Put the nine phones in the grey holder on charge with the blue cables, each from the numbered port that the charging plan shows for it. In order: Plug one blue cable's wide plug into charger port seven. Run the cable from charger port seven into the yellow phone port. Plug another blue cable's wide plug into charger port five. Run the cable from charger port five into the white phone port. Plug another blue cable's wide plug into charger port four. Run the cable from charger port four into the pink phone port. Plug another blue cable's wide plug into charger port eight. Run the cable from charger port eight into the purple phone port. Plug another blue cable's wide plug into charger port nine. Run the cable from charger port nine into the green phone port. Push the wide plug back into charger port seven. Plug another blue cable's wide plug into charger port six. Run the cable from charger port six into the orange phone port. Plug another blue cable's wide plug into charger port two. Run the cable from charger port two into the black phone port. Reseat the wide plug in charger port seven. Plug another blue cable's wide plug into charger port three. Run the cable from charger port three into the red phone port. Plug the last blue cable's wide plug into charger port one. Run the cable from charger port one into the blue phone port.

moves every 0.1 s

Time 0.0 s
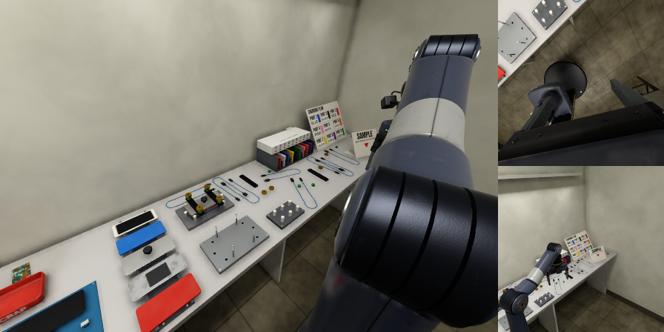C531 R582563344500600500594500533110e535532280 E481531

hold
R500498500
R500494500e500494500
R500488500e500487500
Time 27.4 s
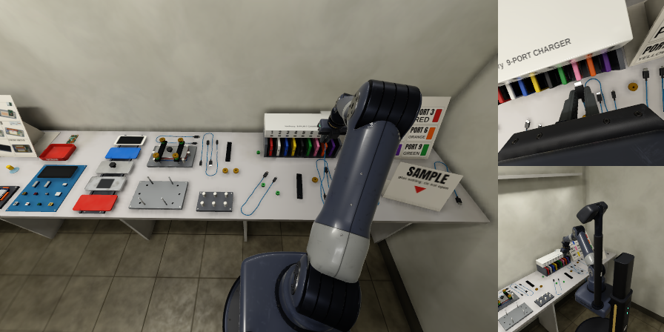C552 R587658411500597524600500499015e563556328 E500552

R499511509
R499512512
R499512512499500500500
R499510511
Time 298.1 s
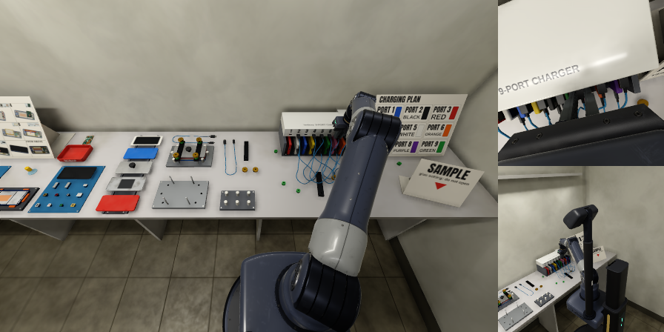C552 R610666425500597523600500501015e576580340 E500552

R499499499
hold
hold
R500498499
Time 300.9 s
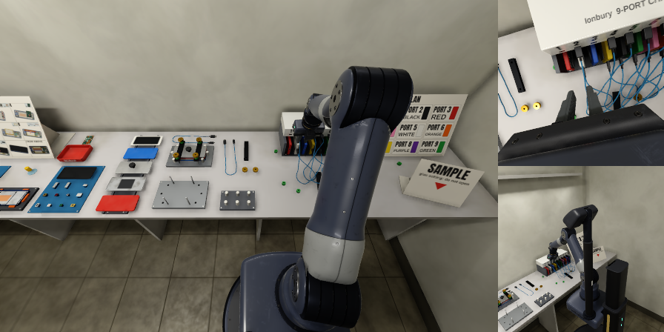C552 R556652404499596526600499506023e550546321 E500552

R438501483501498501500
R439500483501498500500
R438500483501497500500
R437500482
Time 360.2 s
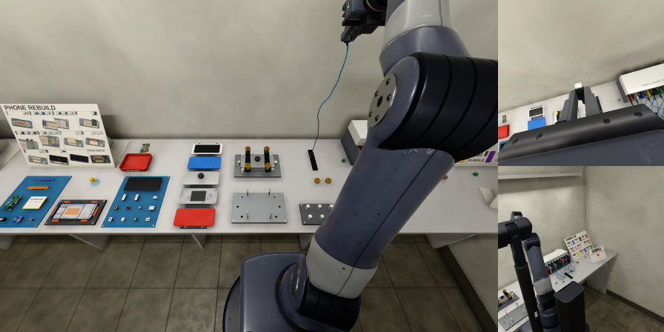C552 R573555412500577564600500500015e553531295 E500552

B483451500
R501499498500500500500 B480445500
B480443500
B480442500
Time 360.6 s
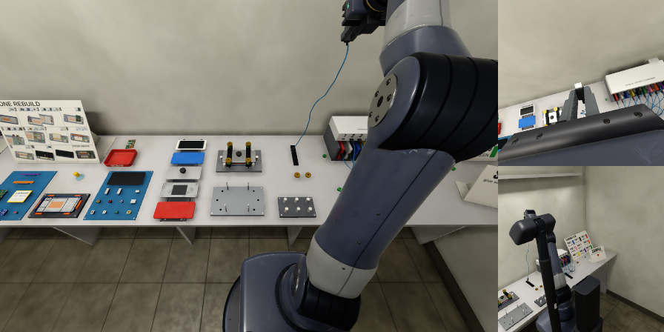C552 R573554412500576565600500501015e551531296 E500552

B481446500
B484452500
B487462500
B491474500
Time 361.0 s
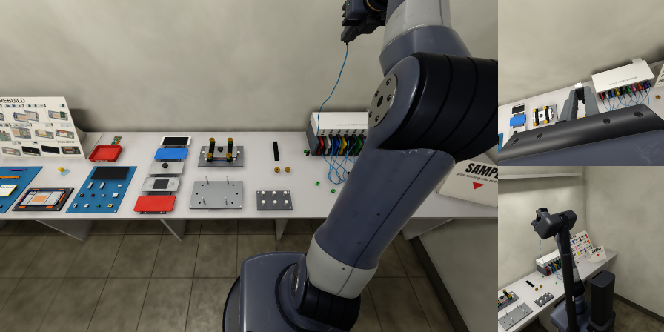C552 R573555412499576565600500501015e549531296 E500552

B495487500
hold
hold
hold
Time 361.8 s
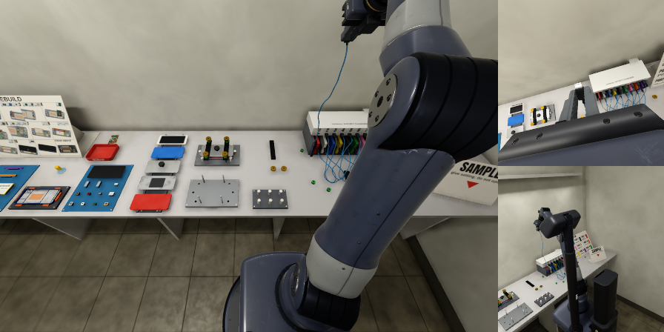C552 R573555412500576564600500501015e550531296 E500552

hold
hold
hold
hold
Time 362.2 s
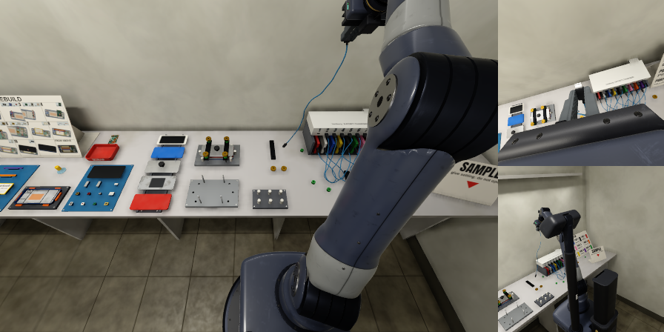C552 R573555412500576564600500501015e550531296 E500552

hold
hold
hold
R500499495
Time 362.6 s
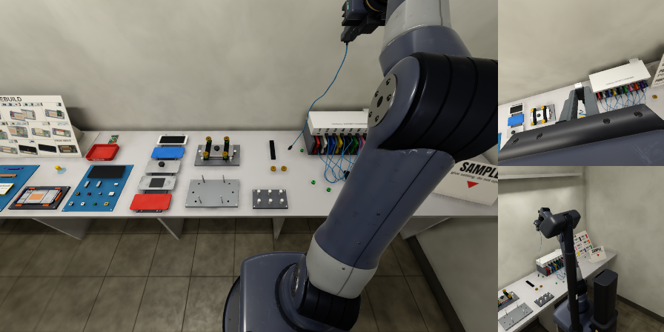C552 R573555412500576564600500501015e550531296 E500552

R500499491
R500499486
R500499481
R500499476
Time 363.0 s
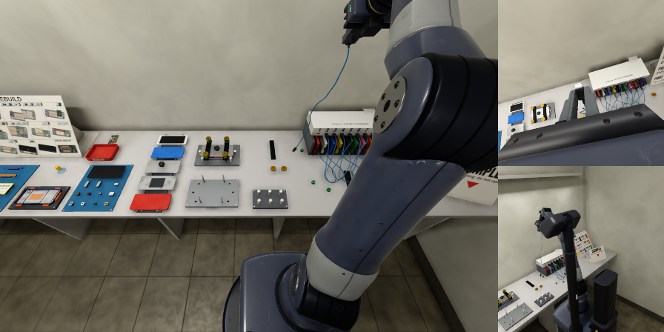C552 R573555407500576565600500501015e549529290 E500552

R501499472499500500500
R503500466498500500500
R505500461497500500500
R507501456496499500500
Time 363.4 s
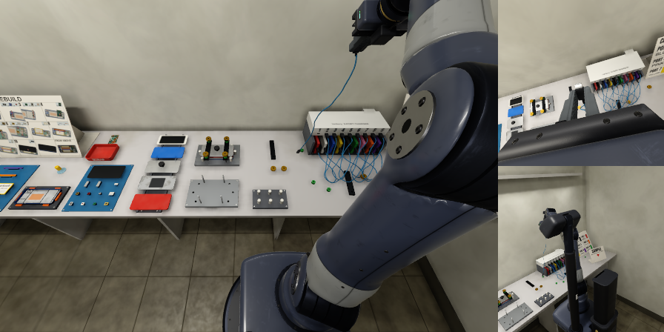C552 R574555393500578563600500501015e546526278 E500552

R508503453494499500500
R510505449493500500500
R512507446493500500500
R515509444492499500500
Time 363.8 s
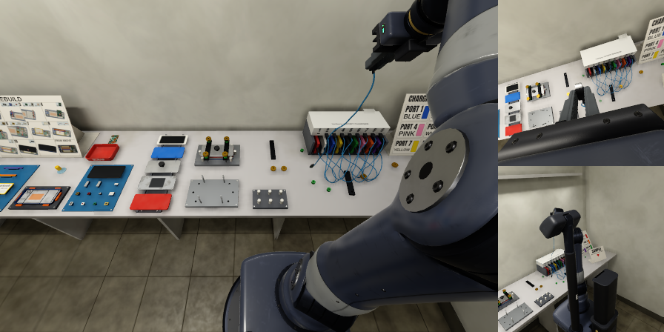C552 R578557371499583556600500502015e541525264 E500552

R516509445490499500500
R516510450490500500500
R516510454491500499500
R516510458491499499500
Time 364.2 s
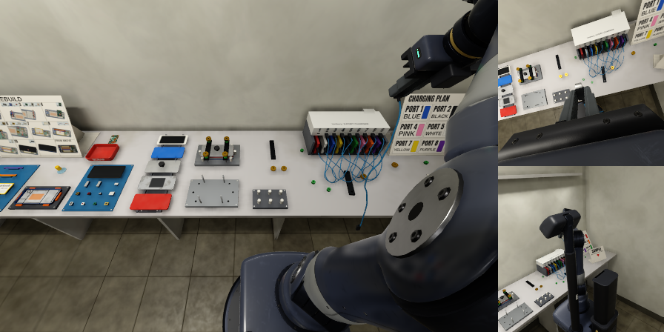C552 R584560351498588547600500503015e535526256 E500552

R516509463490499500500
R515509469491499500500
R514510474492500499500
R512509479494500499500
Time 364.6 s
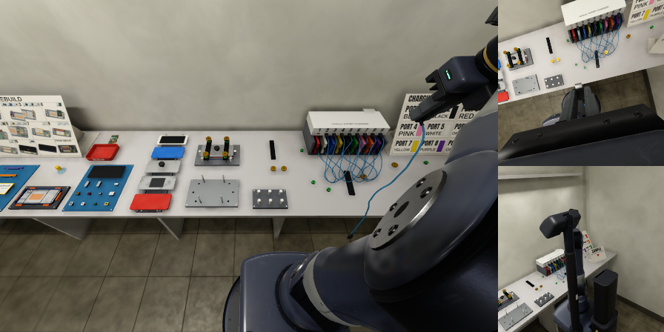C552 R591565334499594534600500504015e533526256 E500552

R510508484495500500500
R507506488496500500500
R506504492496500500500
R503502496
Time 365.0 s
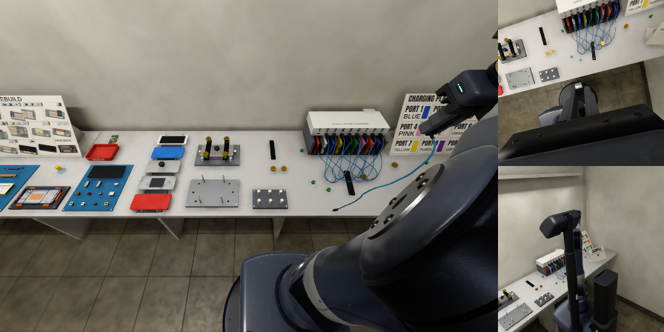C552 R594568329499596529600500504015e533526257 E500552

hold
hold
hold
hold
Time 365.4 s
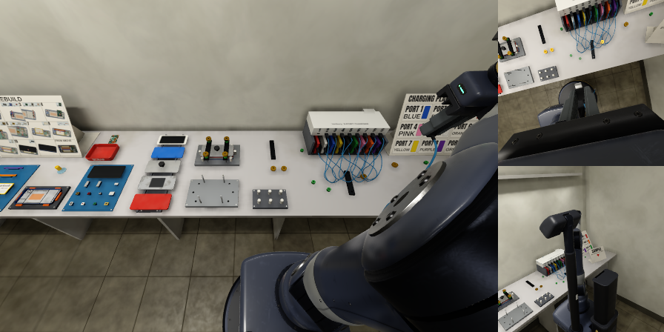C552 R595568328499596527600500504015e533526257 E500552

hold
R500500501
hold
hold
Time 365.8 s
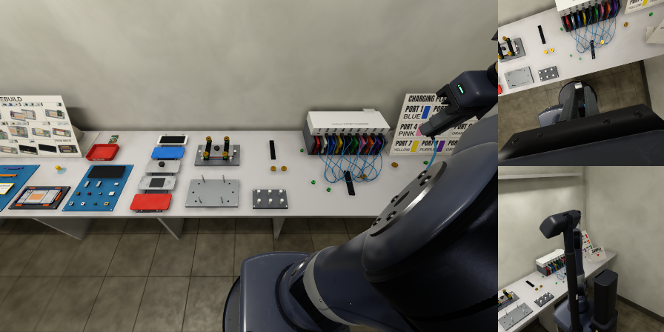C552 R595568329499596527600500504015e533526257 E500552

R501500500
hold
hold
R500500500
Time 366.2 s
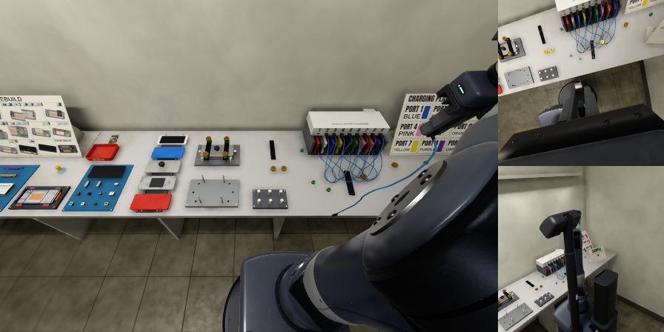C552 R595568329498596527600500504015e533526257 E500552

hold
hold
hold
hold
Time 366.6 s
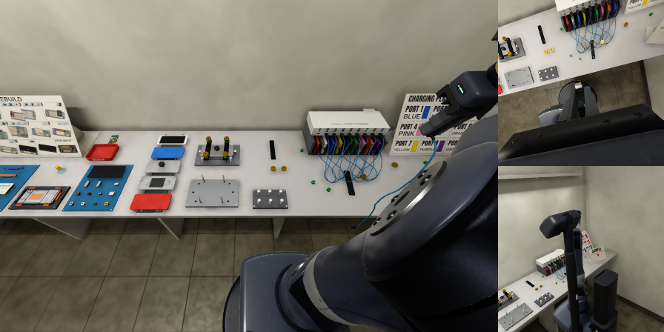C552 R595568329499596527600500504015e533526257 E500552

hold
hold
hold
hold
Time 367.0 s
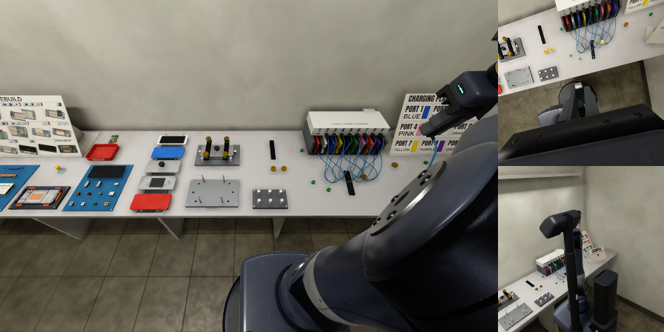C552 R595568329499596527600500504015e533526257 E500552

hold
hold
hold
hold
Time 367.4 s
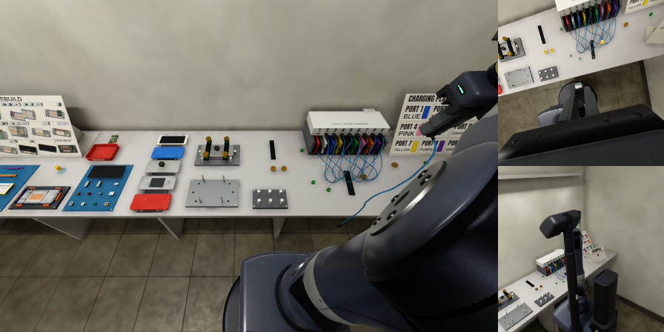C552 R595568329499596527600500504015e533526257 E500552

hold
hold
hold
hold
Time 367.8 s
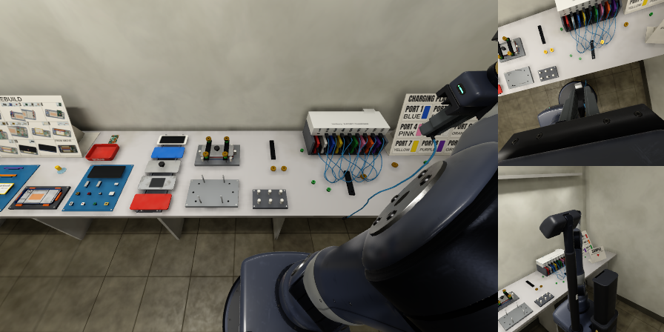C552 R595568329499596527600500504015e533526257 E500552

hold
hold
hold
hold
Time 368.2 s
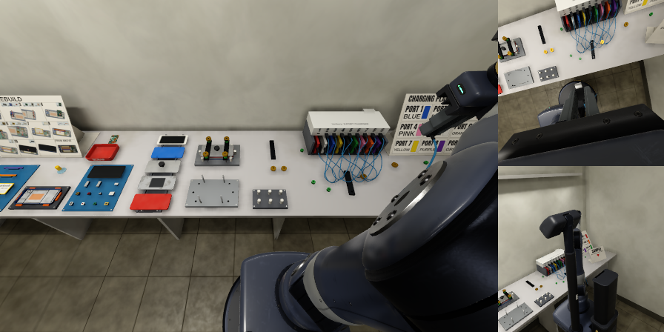C552 R595568329499596527600500504015e533526257 E500552

hold
hold
hold
hold
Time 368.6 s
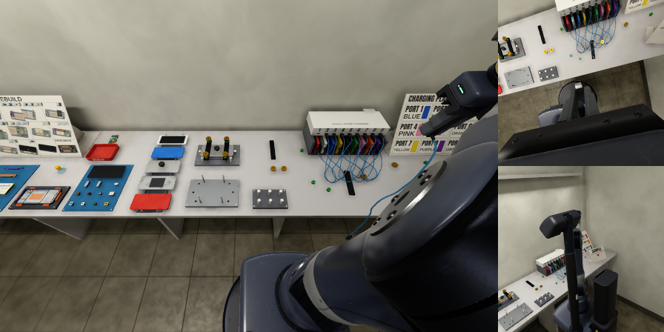C552 R595568329499596527600500504015e533526257 E500552

hold
hold
hold
hold
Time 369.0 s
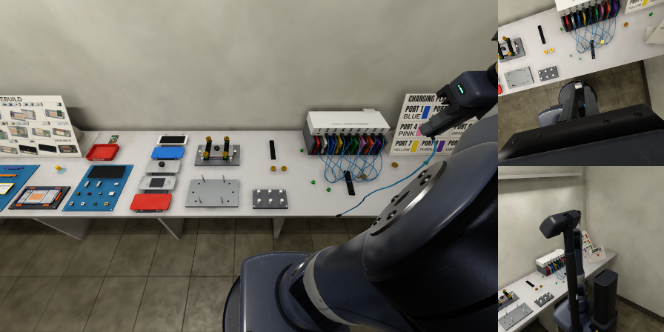C552 R595568329499596527600500504015e533526257 E500552

hold
hold
hold
hold
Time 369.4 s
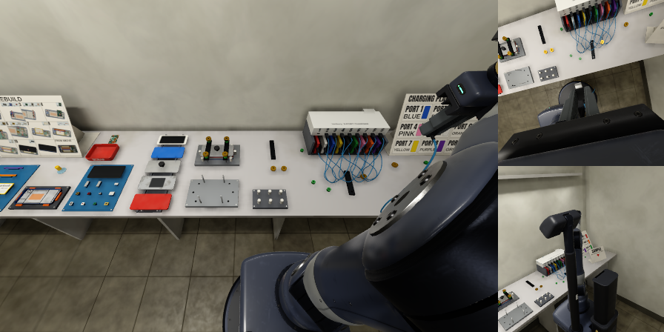C552 R595568329499596527600500504015e533526257 E500552

hold
hold
hold
hold
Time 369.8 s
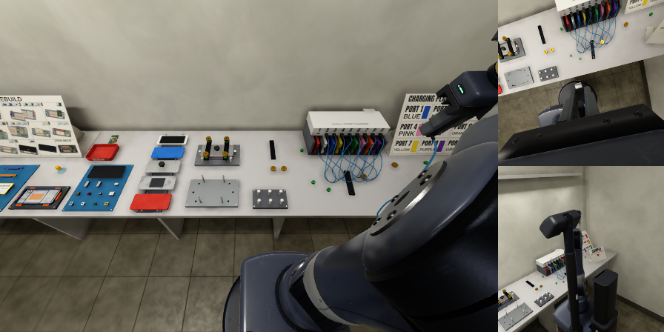C552 R595568329499596527600500504015e533526257 E500552

hold
hold
hold
hold
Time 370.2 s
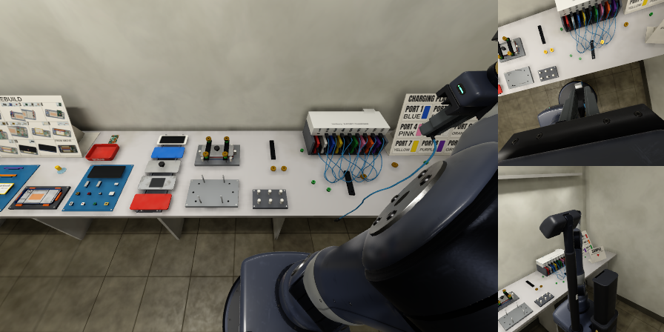C552 R595568329499596527600500504015e533526257 E500552

hold
hold
hold
hold
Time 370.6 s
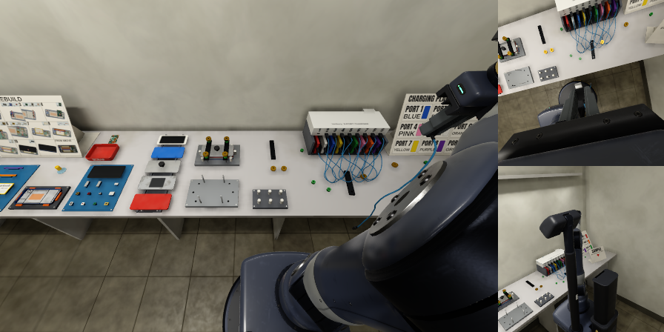C552 R595568329499596527600500504015e533526257 E500552

hold
hold
hold
hold
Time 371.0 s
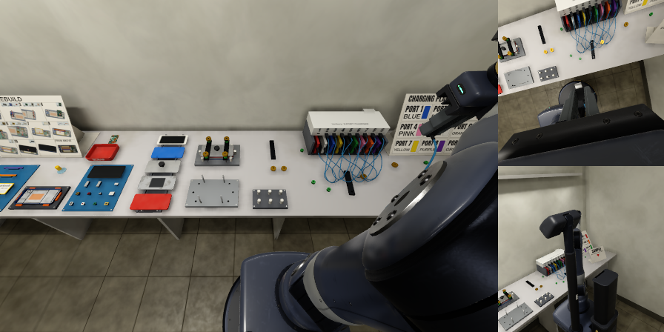C552 R595568329499596527600500504015e533526257 E500552

hold
hold
hold
hold
